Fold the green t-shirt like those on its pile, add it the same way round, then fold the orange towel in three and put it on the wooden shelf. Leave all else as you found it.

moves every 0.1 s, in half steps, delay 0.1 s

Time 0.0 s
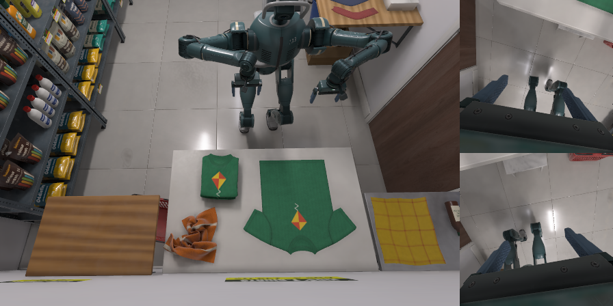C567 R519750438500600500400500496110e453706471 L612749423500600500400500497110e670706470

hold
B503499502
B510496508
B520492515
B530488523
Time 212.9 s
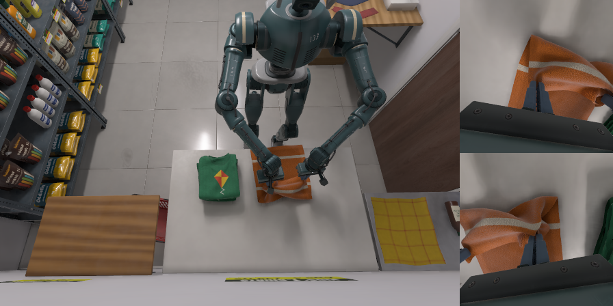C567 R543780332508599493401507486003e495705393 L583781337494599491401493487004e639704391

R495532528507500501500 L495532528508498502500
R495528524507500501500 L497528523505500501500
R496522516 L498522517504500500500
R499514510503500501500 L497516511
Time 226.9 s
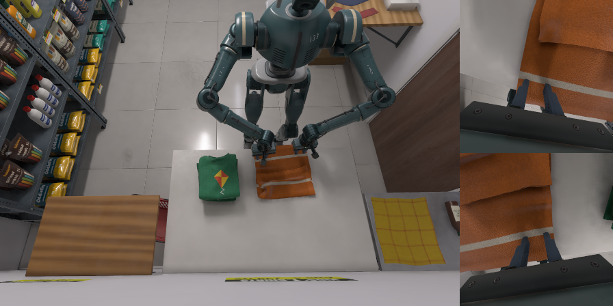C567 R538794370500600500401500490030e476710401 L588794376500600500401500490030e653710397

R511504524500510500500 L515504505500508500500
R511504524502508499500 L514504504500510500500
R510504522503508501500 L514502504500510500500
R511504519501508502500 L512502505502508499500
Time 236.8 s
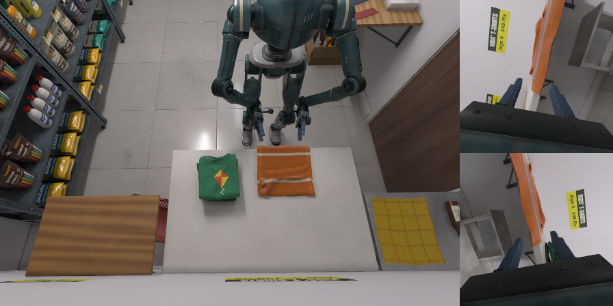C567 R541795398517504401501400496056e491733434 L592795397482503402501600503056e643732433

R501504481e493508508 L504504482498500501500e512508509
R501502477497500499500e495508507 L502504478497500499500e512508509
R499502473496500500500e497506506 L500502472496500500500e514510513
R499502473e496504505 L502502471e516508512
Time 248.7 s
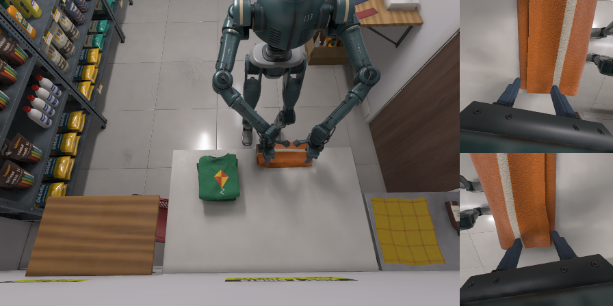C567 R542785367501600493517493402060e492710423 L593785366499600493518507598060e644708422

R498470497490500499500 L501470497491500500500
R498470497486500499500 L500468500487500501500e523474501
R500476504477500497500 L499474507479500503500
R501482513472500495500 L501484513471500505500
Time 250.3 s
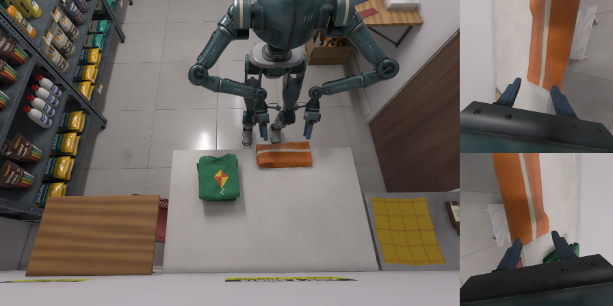C567 R541776389513561422510421439060e464716439 L593776389486562423511579561060e671714437

R502520536468500495500 L500520537469502506500
R502520531468498495500 L499522531467502507500
R502524524468498495500 L501524522466500505500
R500526516468500495500 L500524516466500505500
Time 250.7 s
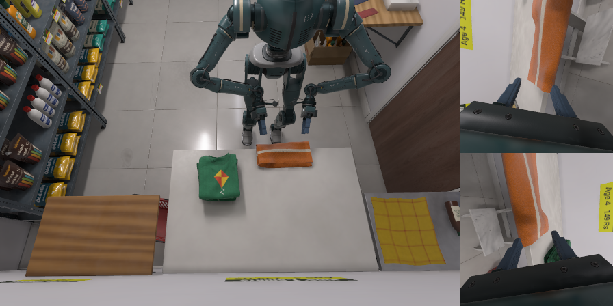C567 R541781397515540410507409460060e464727445 L593781397484541410508591540060e671725443

R500530509468500495500e524542514 L498530508467500507500
R502534503468500495500e531540510 L499534503469500506500
R502536499470500496500 L500534500471502505500
R500534500475498496500 L499534498475502505500
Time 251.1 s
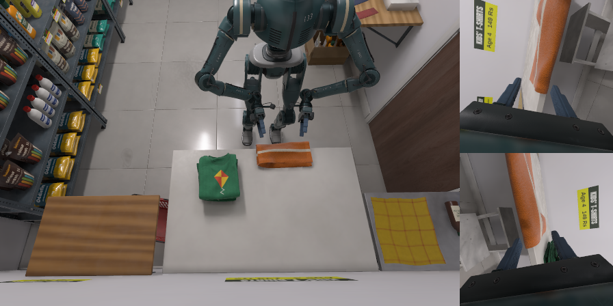C567 R541788399516516403503401484060e470736449 L593788398483517403503599517060e666735447

R499526498482498496500 L501528497481500504500
R502520499487500498500 L501520497488500502500
R502512499 L500510500
hold
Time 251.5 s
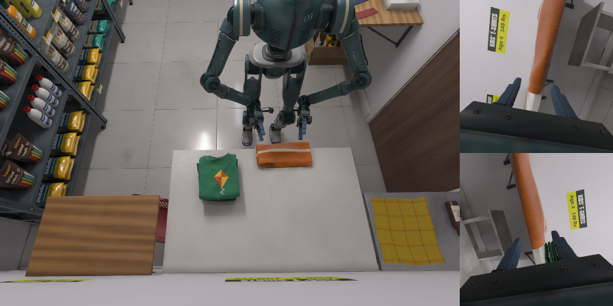C567 R542794398517503402500400497060e475743451 L593793398482504402501600504060e660741450

hold
hold
R500500496 L499502494
R500502491498500501500 L497504490498500501500
R501504486497500499500 L494506485496500500500e483502491
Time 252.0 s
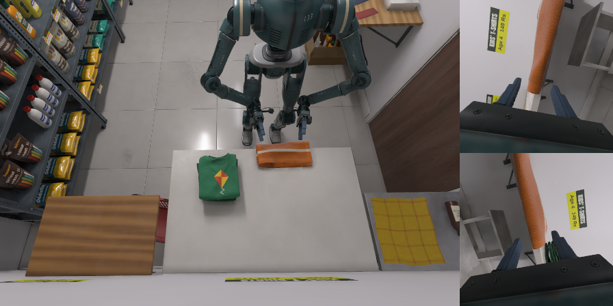C567 R541794398517504402501400497060e476743451 L593794398482504402501600504060e660742450

R502504483497500499500 L492506482496500500500
R501504477497500499500 L492504474
R500504472497500499500 L494504473497500502500
R499502470 L498502471
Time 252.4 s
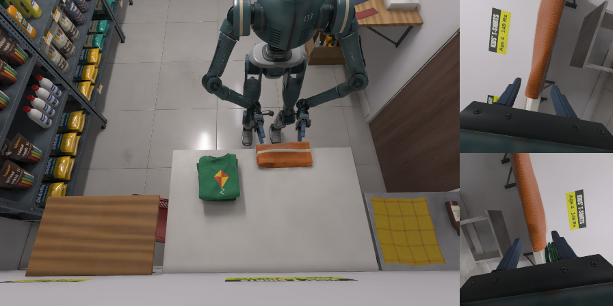C567 R542795394517501401500400499060e478743450 L592795393482501402501600501060e657742448

R499500470 L499502470
R501500474 L499500473
R501500477 L501500477
R499500482e507496489 L499500482
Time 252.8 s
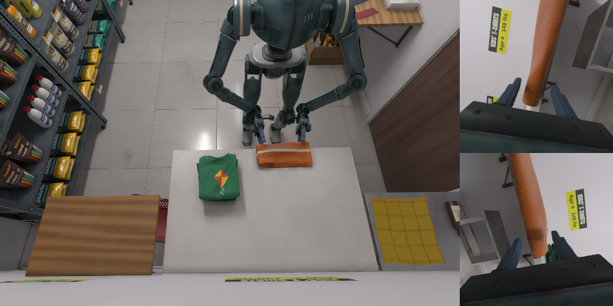C567 R542795388517500401500400500060e479743449 L591795387482500402500600500060e655742447

R498500488 L499500487
R499500494 L501500493
hold
hold
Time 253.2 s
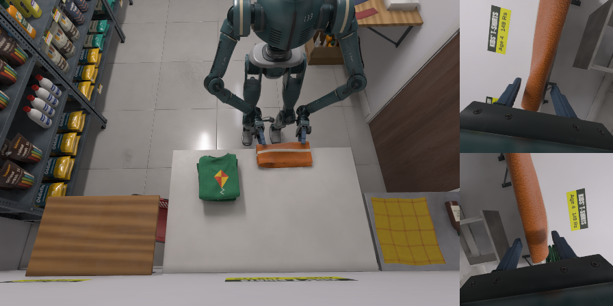C567 R542795385517500401500400500060e480742447 L591795384482500402500600500060e654742446

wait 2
R501498502500500500495 L501498502500500500495
hold
R500498500498502501495 L501498502
R500498500 L501498502
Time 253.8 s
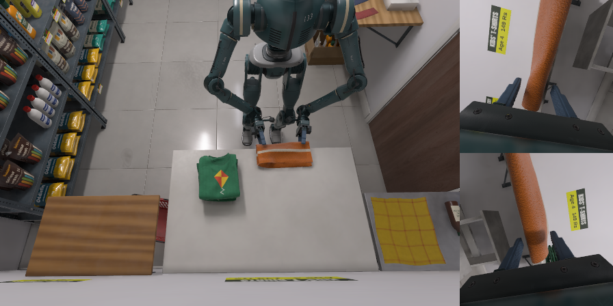C567 R542795385517500401500400500051e480742447 L591795384482500402500600500060e654742446

R501498502500500500495 L498496501
L498496501500500500495
R498498501500500500495
R498496501 L501498502500500500495
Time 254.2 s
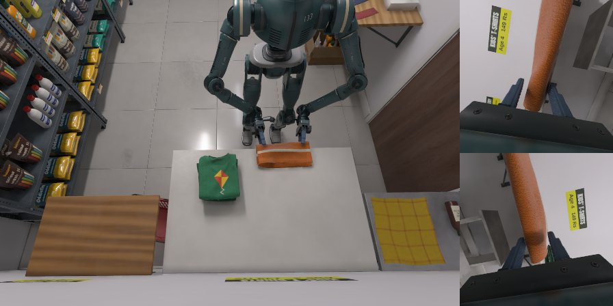C567 R542794385516500401500400500042e480742447 L591794385482500402500600500050e655742446

R501496502500500500495
L501498502500500500495
R501498502500500500495 L499496503
L499496503500500500495
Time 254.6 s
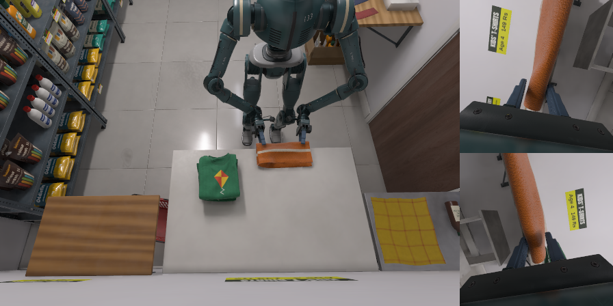C567 R542794385516500401500400500032e479742447 L592794385482500402500600500040e655741446

R500496500500500500495
L500498500500500500495
R500498500500500500495
L500500500500500500495
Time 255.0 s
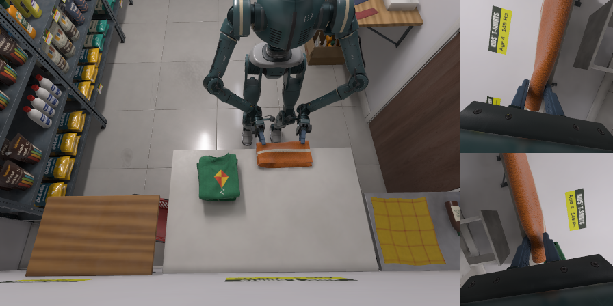C567 R542793385516500401500400500022e479742447 L591793385482500402500600500030e656741446

R500500500500500500495
L501500502500500500495
R500500500500500500495
L500500500500500500495
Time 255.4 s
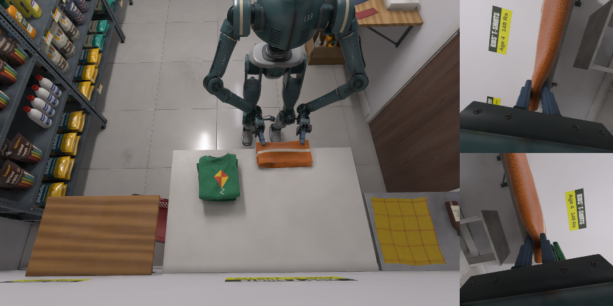C567 R542793385516500401500400500013e479742447 L591793385482500402500600500021e656741446

R500500500500500500496
L500500500500500500495
hold
L500500500500500500497
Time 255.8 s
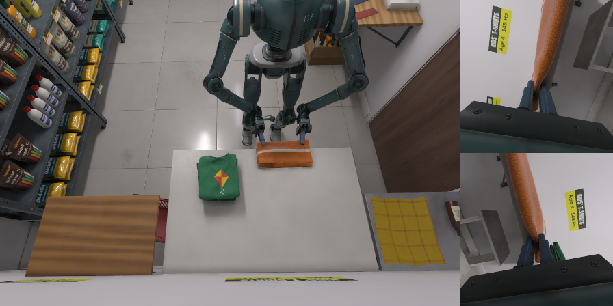C567 R542793385516500401500400500011e479742447 L591793386482500402500600500012e656741446

R500502500500500500497
L500500500500500500497
R501500502500500500497
L500500500500500500497
R500496500 L500496500502500499500
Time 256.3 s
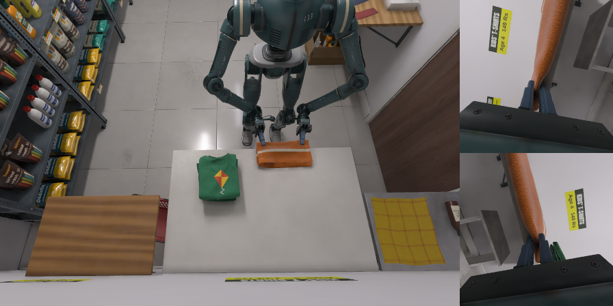C567 R542793386516500401500400500011e479742448 L591793385482500402500600500011e656741446

R499490498502500499500 L499488498
R498480497504500500500 L500478496503500498500e509482488
R499468494507498501500 L501468493508500498500
R499458489510500501500 L500458488511498499500
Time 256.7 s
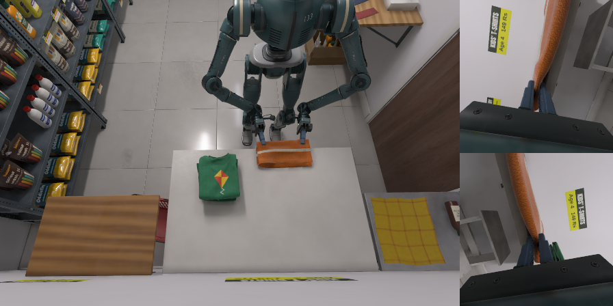C567 R542790385517502401500400498011e477740447 L591789385482503402501600502011e657739445

R499452487513500502500 L499452487514498497500
R499448482517500502500e471454482 L501450481519500496500
R498448476520500503500 L500448475519500496500
R499450473521500504500 L499450473519500496500
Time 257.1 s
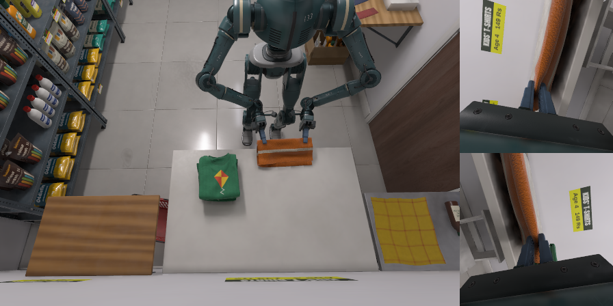C567 R542779382517514402502401486011e471732444 L591779381483515403503599515010e663731442

R499450473521500504500 L500448475520500495500e519448480
R500446475520500503500 L501448477520500495500e515444478
R501446477520500503500 L501448477521500497500
R499446478520500503500 L499446478521500497500
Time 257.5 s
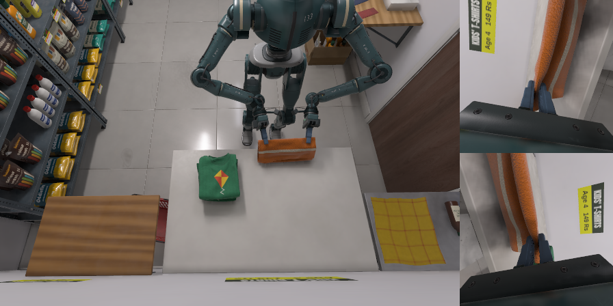C567 R542767376516530406505404471011e466722441 L591767376483530406506595529010e668720438

R498446480520500503500e492444482 L498444480520500495500
R497444483518502504500 L500446484519500496500
R500446488518500504500 L501446490517498497500
R501446493515500503500 L500446496514498497500
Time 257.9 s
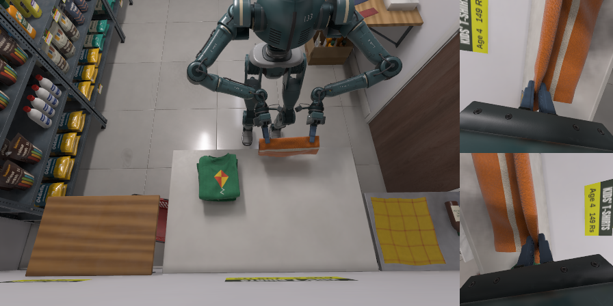C567 R542755373515543411507410457011e464710437 L591755372484544412508590543010e670709435

R498444497510500501500 L500444496512500498500e502452492
R499442498507500501500 L500444496509500500500e504456495
R499444498507502501500 L501444497506500499500e503462498
R501442497507502501500 L502444499508500498500e501460497
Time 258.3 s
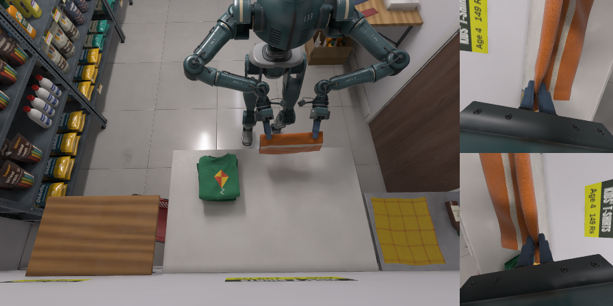C567 R542742372515550415508414450011e462701436 L591742371485551415509586550010e671699434

R501444497507500501500 L499444498508500498500e503460498
R499444498505500501500 L499446498506500499500e501462497
R499448498505500501500 L499450498506500499500
R500460500505500501500 L500460500506500499500
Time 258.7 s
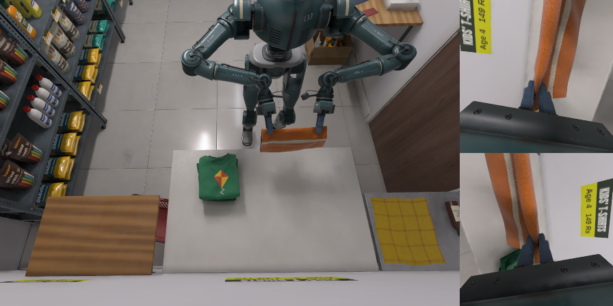C567 R542730372514555417509416446011e462692435 L591730371485555418510583554010e672690434

R499470498 L500468500
R500480500503500501500 L500480500502500499500
R500490500
L500498500
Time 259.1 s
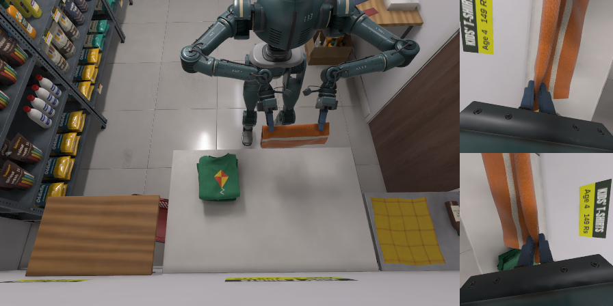C567 R542724372514557419510418444011e462688435 L591724371486557419511582556010e672686434

hold
hold
hold
hold
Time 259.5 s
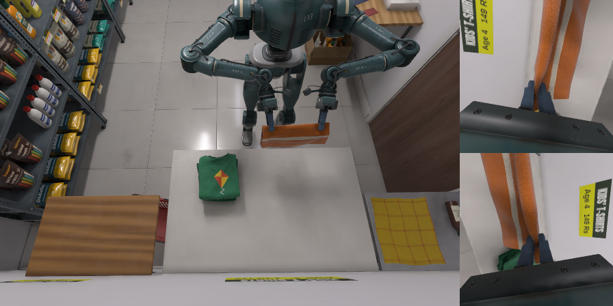C567 R542724372514557419510418444011e462688435 L591724371486557419511582556010e672686434

hold
hold
hold
hold
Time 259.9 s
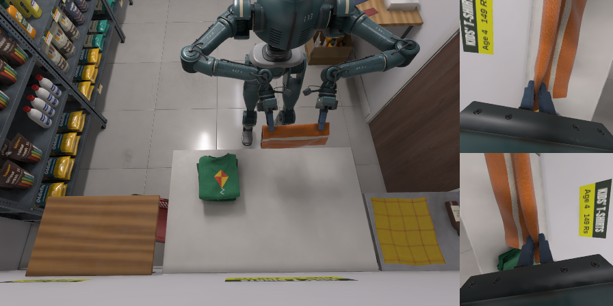C567 R542724372514557419510418444011e462688435 L591724371486557419511582556010e672686434

hold
hold
hold
hold
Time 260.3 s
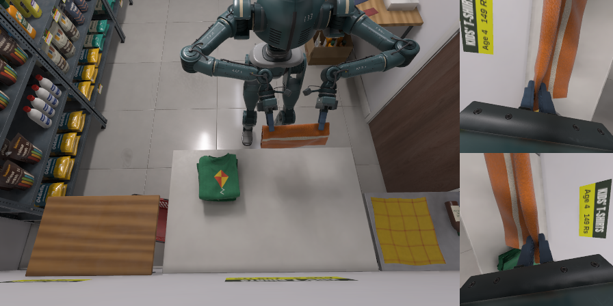C567 R542724372514557419510418444011e462688435 L591724371486557419511582556010e672686434

hold
hold
hold
hold
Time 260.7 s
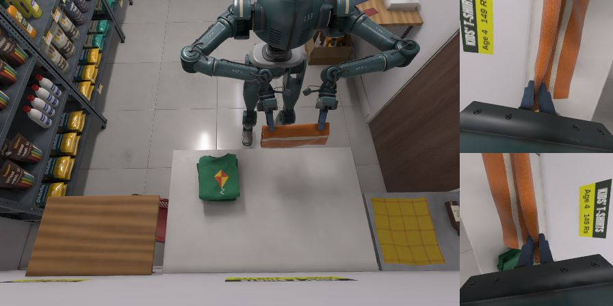C567 R542724372514557419510418444011e462688435 L591724371486557419511582556010e672686434

hold
hold
hold
B501499500
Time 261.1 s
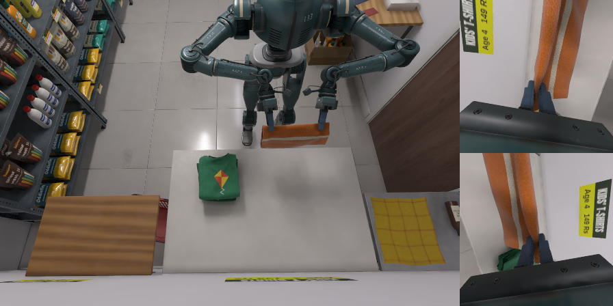C567 R542724372514557419510418444011e462688435 L591724371486557419511582556010e672686434

B501497500
B501495500
B502493500
B503492500
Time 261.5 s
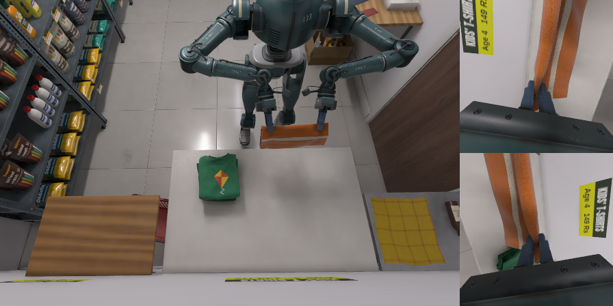C567 R540724371514557419510418444011e461688435 L589724370486557419511582556010e671686433

B503490500
B503488500
B504486500
B504485500
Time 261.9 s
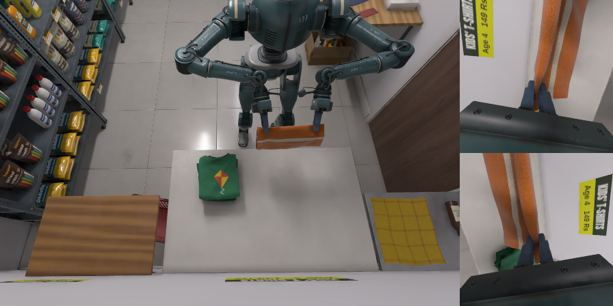C567 R535724370514557419510418444011e456688434 L585724369486557419511582556010e666686432

B505483500
B506482500
B506480500
B506478500
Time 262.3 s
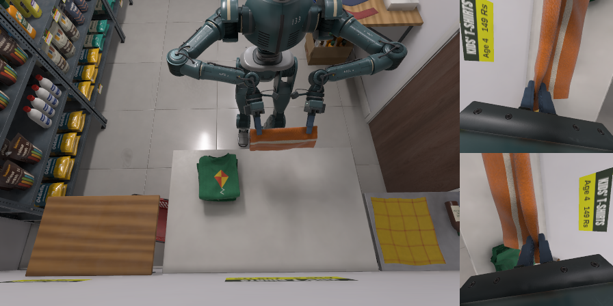C567 R528724368514557419510418444011e449688431 L577724367486557419511582556010e659686430

B506476500
B507476500
B508475500
B508473500
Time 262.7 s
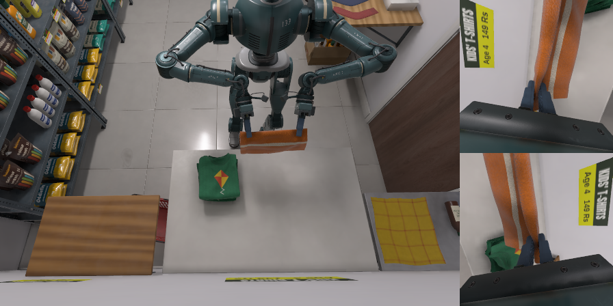C567 R517724365514557419510418444011e439688429 L566724364486557419511582556010e648686427

B508471500
B508470500
B509469500
B509468500
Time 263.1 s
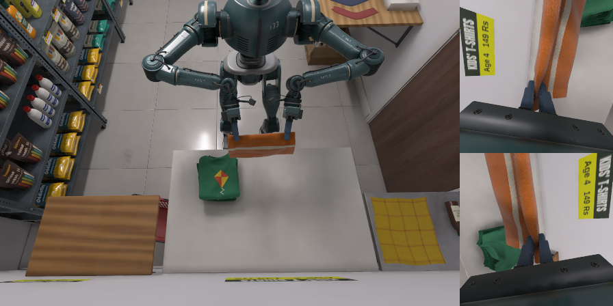C567 R504724361514557419510418444011e426688425 L553724360486557419511582556010e636686424

B510466500
B510466500
B510465500
B510464500
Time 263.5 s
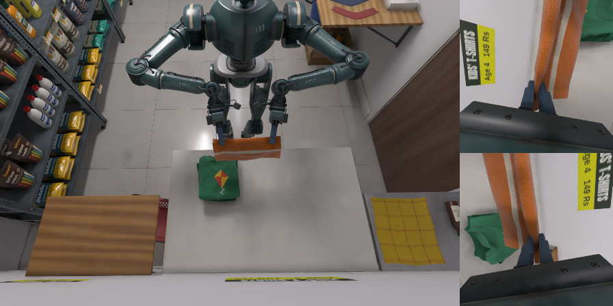C567 R489724357514557419510418444011e411688421 L538724356486557419511582556010e621686420

B510463501
B511463501
B511462500
B511462500
